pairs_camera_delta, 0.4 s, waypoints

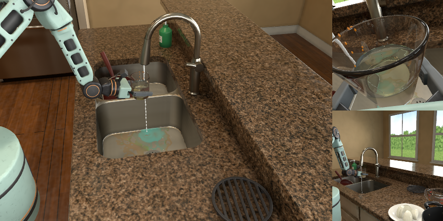R -81 -92 1239, 89 -1 45, 38 56 -74, 74. Camera 764, 1 -80 -60

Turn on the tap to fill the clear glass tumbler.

position x=+82 y=-50 z=-41 grip=-18
